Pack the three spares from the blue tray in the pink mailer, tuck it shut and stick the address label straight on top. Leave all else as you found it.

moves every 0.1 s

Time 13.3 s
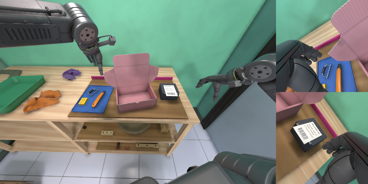C542 R583578339500600500466500594081t513490603i518589604m503590605r489590602l476588586e625568259 L457554354500600500534500406080t513510603i518411604m503410605r489410602l476412586e420507270

R499499499 L499499498
L496501496
L491505492500501500500
L481511484500503500500
L470518474500504500500
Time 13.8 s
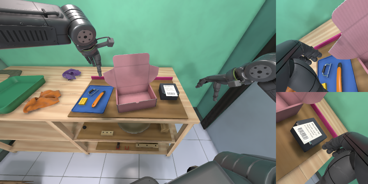C542 R583578339500600500466500594081t513490603i518589604m503590605r489590602l476588586e624568259 L455556353500600500533500406080t513510603i518411604m503410605r489410602l476412586e417507269

R499499498 L459524465500506500500e455506470
L452529459500507500500e449510463
L448532456500507499500e447515457
L447534454500508499500e448521454
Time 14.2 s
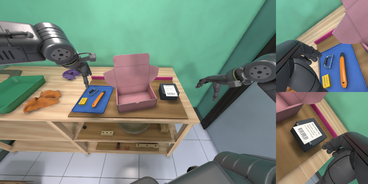C542 R583579339500600500466500594081t513490603i518589604m503590605r489590602l476588586e625568259 L442564342500600501526501404080t513510603i518411604m503410605r489410602l476412586e402509259

L446534454500508500500
L446534453499508500500
L446534453499508500500e452544447
L446534453499508500500e455551444
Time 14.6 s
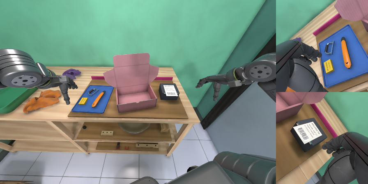C542 R583578339500600500466500594081t513490603i518589604m503590605r489590602l476588586e625568259 L426574328500600501518501402080t513510603i518411604m503410605r489410602l476412586e387518243

L447533455499507500500e460559443
L449532457500507500500e470555442
L457527464500506500500
L468520472
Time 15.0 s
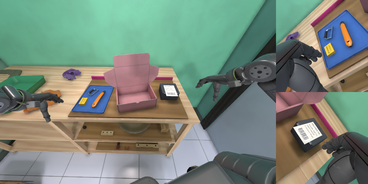C542 R584578339500600500466500594081t513490603i518589604m503590605r489590602l476588586e625568260 L410584315500600501510501401080t513510603i518411604m503410605r489410602l476412586e376536225

L480513482
L490507490499501500500
hold
hold
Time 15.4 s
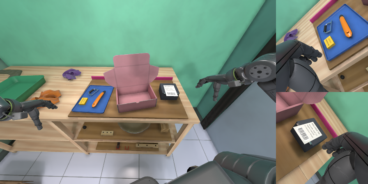C542 R583578339500600500466500594081t513490603i518589604m503590605r489590602l476588586e625568260 L405588311501600500508500400080t513510603i518411604m503410605r489410602l476412586e374541219

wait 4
L500499498
hold
hold
hold
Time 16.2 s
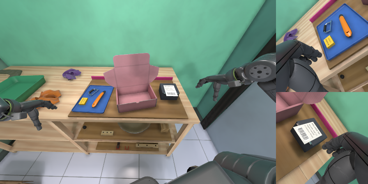C542 R583578339500600500466500594081t513490603i518589604m503590605r489590602l476588586e625568260 L405588311501600500508500400080t513510603i518411604m503410605r489410602l476412586e374541219

hold
B503502495
B511506482
B521511465
B531516449
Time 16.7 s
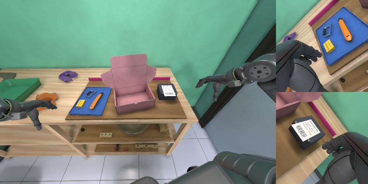C542 R583578340500600500466500594081t513490603i518589604m503590605r489590602l476588586e624568261 L404587311500600500508500400080t513510603i518411604m503410605r489410602l476412586e373541220

B538519438
B542521431
L499500500 B543520430
B540519435
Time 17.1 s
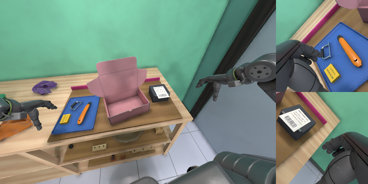C542 R584578339500600500466500594081t513490603i518589604m503590605r489590602l476588586e625568260 L405588311501600500508500400080t513510603i518411604m503410605r489410602l476412586e375541219

B533516445
B524513459
B514507477
hold
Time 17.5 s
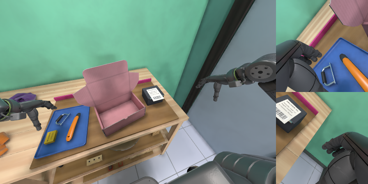C542 R584578339500600500466500594081t513490603i518589604m503590605r489590602l476588586e626568258 L405588310501600500508500400080t513510603i518411604m503410605r489410602l476412586e375541217

hold
hold
hold
hold
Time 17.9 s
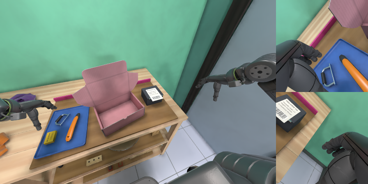C542 R583578339500600500466500594081t513490603i518589604m503590605r489590602l476588586e625568260 L405587311500600500508500400080t513510603i518411604m503410605r489410602l476412586e374541219

hold
hold
hold
hold
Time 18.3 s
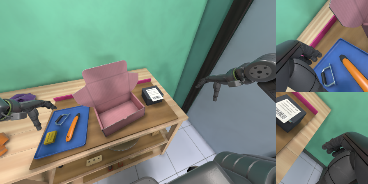C542 R583578339500600500466500594081t513490603i518589604m503590605r489590602l476588586e625568260 L405587310501600500508500400080t513510603i518411604m503410605r489410602l476412586e374541219

hold
hold
R495501500502501503500 L496506498500498500500t500496501i500505501m500505500r500505500l500503502
R489503502504502508500 L491514496500495500500e498511496
R479508505508504516500e497518491 L481529492500491500500i500505501m500505500r500505500l500503502
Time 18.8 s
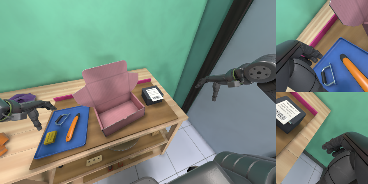C542 R582579340498600501467498594081t513490603i518589604m503590605r489590602l476588586e625568259 L404589310501600500510500400080t513507604i518415605m503414605r490414602l476414587e374542218

R469511509511505524500e494531490 L472542489500487500500t500495501m500501500r500503500l500503501
R460515511515507530500e488547489 L465551487500484501500t500487502i500506501m500502500e497527485
R454518514517508534500e484554487 L464554487500483501500t500497501i500501500m500501500
R451520515518508537500e481553484 L469546489500485501500t500492501i500504501m500503500
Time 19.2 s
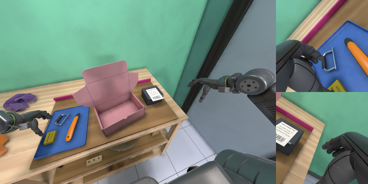C542 R571583344472595515477478595081t513490603i518589604m503590605r489590602l476588586e622579256 L395603307501600500525500403068t513499606i518420606m503416605r490417602l476417588e373549214

R449520515518508538500e478551484 L477535491500489501500t500505499i500498499m500501500
R449521514518508539500e472554485 L487521494
R449521514518508538500 Li500497499
R450520513518508537500 Lt500503499
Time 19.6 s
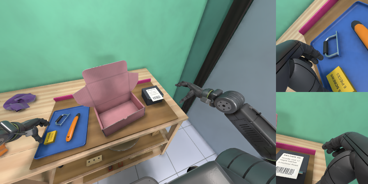C542 R555589349440572535499456590081t513490603i518589604m503590605r489590602l476588586e615596252 L389612305500600500534500406072t513503605i518418605m503418605r490417602l476417588e373552213

R452519512517507534500 L499500499
R459515509514506528500
R469511507510504521500
R481506503506503513500
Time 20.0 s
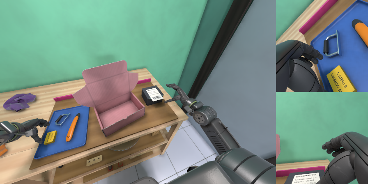C542 R542594353425544549521445581081t513490603i518589604m503590605r489590602l476588586e598615250 L389612305500600500534500406074t513504604i518417605m503418605r490417602l476417588e374552213

hold
R497501500
hold
hold
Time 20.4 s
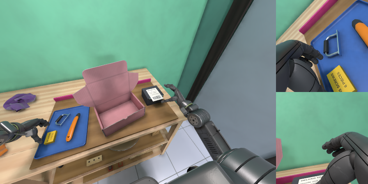C542 R539594354423538551525445579081t513490603i518589604m503590605r489590602l476588586e594618249 L389612305500600500534500406074t513504604i518417605m503418605r490417602l476417588e374552213

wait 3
R502499499
L502499500
R502499498
hold
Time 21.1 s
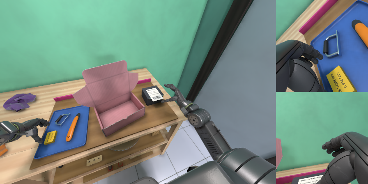C542 R539594354423538551525445579081t513490603i518589604m503590605r489590602l476588586e594618249 L389612305500600500534500406074t513504604i518417605m503418605r490417602l476417588e374552213

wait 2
L500500499
hold
L500502499
L501507499
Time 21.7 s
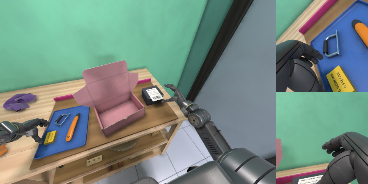C542 R539594354423538551525445579081t513490603i518589604m503590605r489590602l476588586e594618249 L389613305500600500534500406074t513504604i518417605m503418605r490417602l476417588e374552213

L501514499500499500500
L501523499e499507505
L500527500
L500527500
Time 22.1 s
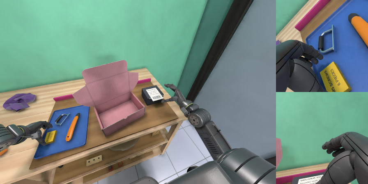C542 R539594354423538551525445579081t513490603i518589604m503590605r489590602l476588586e594618249 L389619305500600500534500406074t513504604i518417605m503418605r490417602l476417588e373553214

L500522500t500495500i500506500m500505500r500505500l501515504
L500517499
L501511499t500495500i500505500m500505500r500505500
L501506499501500500500t500495500i500505500m500505500r500505500l500506500
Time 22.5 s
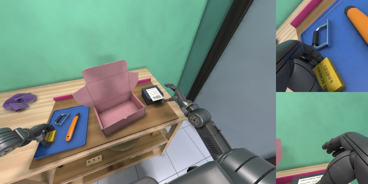C542 R539593354423538551525445579081t513490603i518589604m503590605r489590602l476588586e594618249 L389624305500600500534500406063t513499605i518423605m503423605r490422602l477432592e373554216

Lt500495500i500506500m500505500r500505500l500504500
Lt500495500m500505500r500505500l500504500
Lt500499500i500501500m500505500r500505500l500505500
Lt500499500i500501500m500501500r500506500l500496500
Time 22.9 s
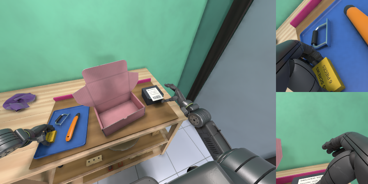C542 R539593354423538551525445579081t513490603i518589604m503590605r489590602l476588586e594618249 L389625305500600500535500406057t513497604i518427605m503427605r490428602l477437592e373554216

Lt500492500i500504500l500494500
Lt500485500i500507500m500501500r500501500
Lt500481499i500508500m500503499r500501500
Lt500483499
Li500509500m500505500l500501500
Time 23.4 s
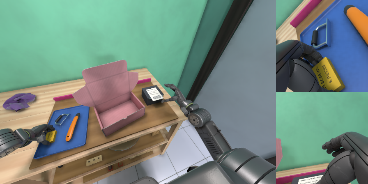C542 R539593354423538551525445579081t513490603i518589604m503590605r489590602l476588586e594618249 L389625305500600500535500406055t513494605i518427605m503427605r489428602l477431592e373554216

L500497499i500510500m500505500
L500493499
L500484499
L501473499
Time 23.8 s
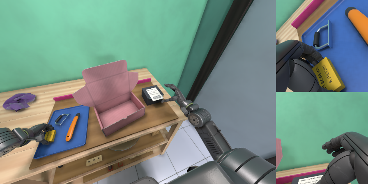C542 R539593354423538551525445579081t513490603i518589604m503590605r489590602l476588586e594618249 L389622305500600500535500406054t513495605i518428605m503427605r489428602l477432592e373554215

L501466499
L501466499
L501473500
hold
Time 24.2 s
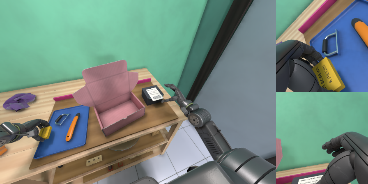C542 R539593354423538551525445579081t513490603i518589604m503590605r489590602l476588586e594618249 L389613305500600500535500406054t513495605i518428605m503427605r489428602l477432592e373553213

L501492499
L500497499
hold
hold
L509497502500499500500
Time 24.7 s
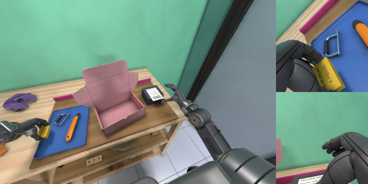C542 R539593354423538551525445579081t513490603i518589604m503590605r489590602l476588586e594618249 L389611305500600500535500406054t513495605i518428605m503427605r489428602l477432592e374553213

L520494505500498500500
L538489511500497500500
R501500500 L555484516500496500500t499484499r501502500
L569481520500495500500e505479561
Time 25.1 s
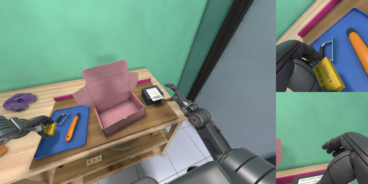C542 R539593354423538551525445579081t513490603i518589604m503590605r489590602l476588586e594618249 L398609308500600500537500407054t513495605i518428605m503427605r489428602l477432592e373551219

L577479522500495500500e511475572
L581478523500494500500e519469580
L583479523500494499500e532457584
L584482522500494499500e548445586
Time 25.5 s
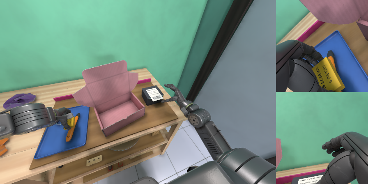C542 R539594354423538551525445579081t513490603i518589604m503590605r489590602l476588586e594618249 L422603315500600500543500410054t512495605i518428605m503427605r490427602l477432592e378542242

L583487522500494500500e563438583
L581496522500494500500e576443578
L579506522500494500500e584455571
L572519521500495500500e582475563
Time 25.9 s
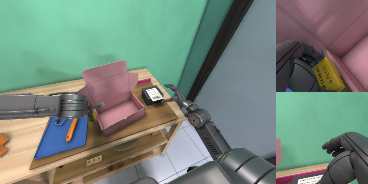C542 R539594354423538551525445579081t513490603i518589604m503590605r489590602l476588586e594618249 L446601323500600500549500413054t512495605i518428605m503427605r490427602l477432592e398525267

L562531519e572500555
L548543516501498500500e551524546
L534550513
L521549509
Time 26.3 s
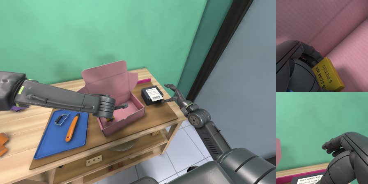C542 R539594354423538551525445579081t513490603i518589604m503590605r489590602l476588586e593618249 L463612329500600500552500414054t512495605i518428605m503427605r490427602l477432592e417527283

L512542505
L506530502
L503520500t501488500i499507500m500504500r500502500
L500511499t500496500i500502500m500501500r500501500
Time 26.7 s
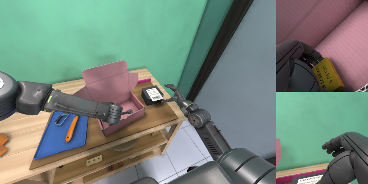C542 R539594354423538551525445579081t513490603i518589604m503590605r489590602l476588586e594618248 L467624330500600500552500414054t512495605i518428605m503427605r490427602l477432592e421536288

Lt500501500i500499500m500499500r500499500l500499500
Lt500501500m500498500r500498500l500498500
Lt500501500i500498500m500498500r500497500l500497500
Lt500502500i500497500m500497500r500497500
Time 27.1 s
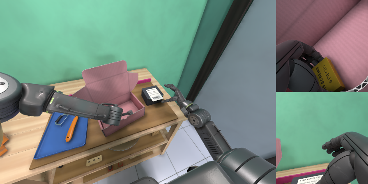C542 R539594354423538551525445579081t513490603i518589604m503590605r489590602l476588586e594618248 L467625330500600500551500414058t513497605i518426605m503425606r490426602l477430592e421537288

Lt500505500i500494500m500494500r500494500l501496500
Ll500492498
Lt500503500
Ll499494498
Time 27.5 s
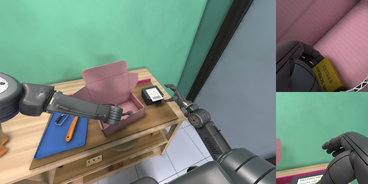C542 R539594354423538551525445579081t513490603i518589604m503590605r489590602l476588586e594618249 L467625330500600500551500414069t513502605i518420606m503420606r490420602l477422591e421537288

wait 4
L499500499
hold
hold
L499495499
L499489498
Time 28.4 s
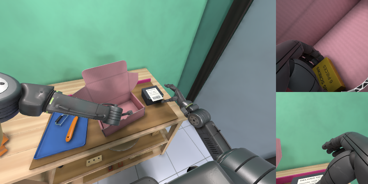C542 R539594354423538551525445579081t513490603i518589604m503590605r489590602l476588586e594618248 L466625330500600500551500414069t512502605i518420605m503420606r490420602l476419589e420537288

L498475498e496482493
L496462497e493473488
L489449496500498500500e488464481
L479444493500495500500t500498500i500502500m500502500r500502500l501501501e487453473
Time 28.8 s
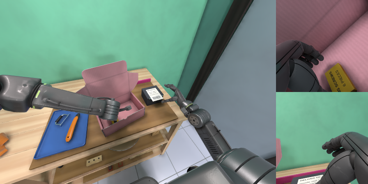C542 R539594354423538551525445579081t513490603i518589604m503590605r489590602l476588586e594618248 L465614330500600500552500415069t512502605i518420605m503420606r490420602l476419589e418531285

L460449489500490500500t500496501m500501500e479456466
L444457485500485500500t500498500m500502500e469463460
L430467482499481500500t500496500i500501500e460475456
L421473480499478500500t500491500i500504500m500502499e456485453
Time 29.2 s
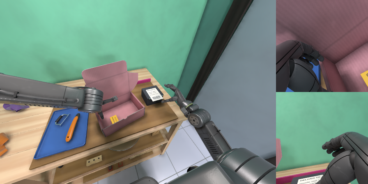C542 R539594354423538551525445579081t513490603i518589604m503590605r489590602l476588586e594618249 L448600326500600501565500424063t513498605i518422605m503422605r490422602l477420590e410518274

L417477480499477500500t500499500i500501500m500501500e455491451
L416479479500477500500t500503500i500499500e457496449
L415480479500477500500m500499500e460499448
L416481480500476501500e465503450
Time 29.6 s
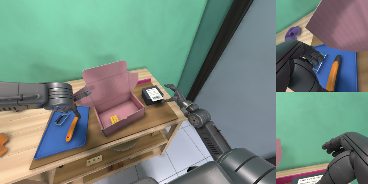C542 R539594354423538551525445579081t513490603i518589604m503590605r489590602l476588586e594618249 L423594320501600501581500441063t513498605i518422606m503422605r490422602l477420590e396516258

L419487485499476501500e471507459
L424497493499476501500e479511474
L434515508499476501500e489516499
L443533521500476501500e499522522
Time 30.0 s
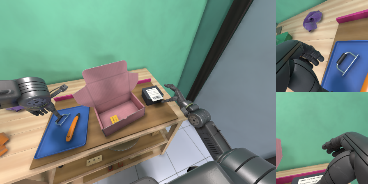C542 R539594354423538551525445579081t513490603i518589604m503590605r489590602l476588586e594618249 L401593319501600500593499463064t513499605i518422605m503422605r490422602l477420590e389519248

L452547532500477501500e507528540
L460553537500478501500
L469547533500482501500
L478536525501487501500
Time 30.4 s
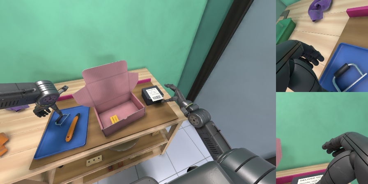C542 R539594354423538551525445579081t513490603i518589604m503590605r489590602l476588586e594618248 L388608329501600499599499485064t513499605i518422605m503422605r490422602l477420590e391527260

L486522515501492501500
hold
L497505502
hold
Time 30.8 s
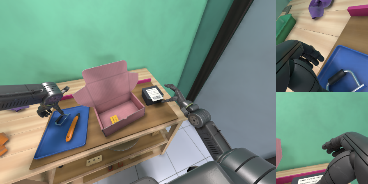C542 R539594354423538551525445579081t513490603i518589604m503590605r489590602l476588586e594618249 L386612332500600500599500490064t513499605i518422605m503422605r490422602l477420590e393532265

hold
hold
L500505499t500502500i500498500m500499500r500498500l500499500
L501510498
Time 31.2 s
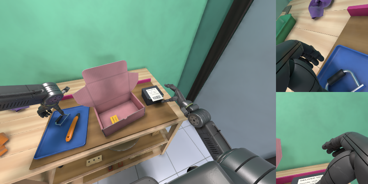C542 R539594354423538551525445579081t513490603i518589604m503590605r489590602l476588586e594618249 L386613332500600500599500490066t512500605i518421606m503421605r490421602l477420590e393532265

L502519498500501500500
L502526498
L502528498e503513509
L501526498500501500500t500499500i500502500m500503500r500502500l500502501
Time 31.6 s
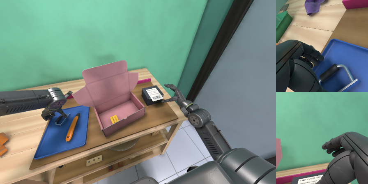C542 R539594354423538551525445579081t513490603i518589604m503590605r489590602l476588586e594618249 L386620332500600500599500489067t512501605i518421606m503421605r490420602l477420590e393536267

L501520499t500497500i500504500m500505500r500504500l500504502
L501514499i500504500m500505500r500504500l500504502e499511503
Lt500497500i500504500m500505500r500504500l500504501e496512500
Lt500497500i500504500m500505500r500504500l500505501
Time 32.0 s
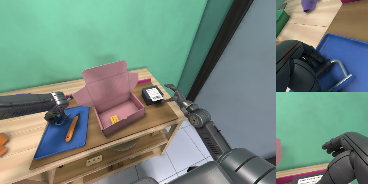C542 R539594354423538551525445579081t513490603i518589604m503590605r489590602l476588586e594618249 L387625332500600500599500488059t513497605i518425605m503427605r490425602l477426592e393539268

L500501499i500504500m500505500r500504500l500504500
Lt500497500i500504500m500505500r500505500l499502499
Lt500497500i500504500m500505500r500505500l499499499
Li500504500m500505500r500505500
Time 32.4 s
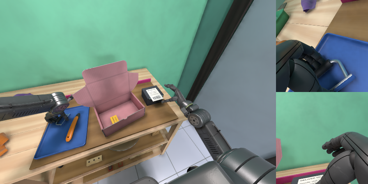C542 R539594354423538551525445579081t513490603i518589604m503590605r489590602l476588586e594618248 L387625332500600500599500488051t513495605i518430605m503432605r490430602l477430592e392540268

Lt500502500i500505500m500499500r500505500l500502499
Li500505500m500499500r500505500
Li500505500r500505500l500504500
Lt500494500i500501500m500502500l500504500
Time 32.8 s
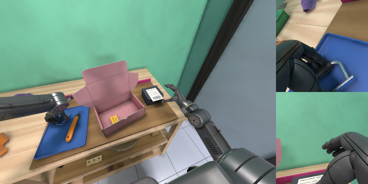C542 R539594354423538551525445579081t513490603i518589604m503590605r489590602l476588586e594618249 L387625332500600500599500488052t513498605i518435606m503431605r490436602l477433592e392540268

Lt501484499i500504499m500505499
Lt501475498i500508499m500507499r500502499
Lt501476497i500510498r500504499
Lt500476497i499513498m500508499r500504499l500503500
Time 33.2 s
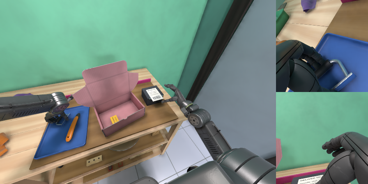C542 R539594354423538551525445579081t513490603i518589604m503590605r489590602l476588586e594618248 L387625332500600500599500488047t514494605i518433605m503434605r490435602l477436592e392540268

Li499514498
hold
hold
L500495499
L500490499
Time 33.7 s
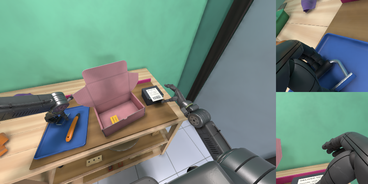C542 R539594354423538551525445579081t513490603i518589604m503590605r489590602l476588586e594618248 L387625332500600500599500488047t514494605i517434605m503434605r489435602l477439592e392540268

L500478499
L500469499
L501465500t498476497i500513498
L501468499
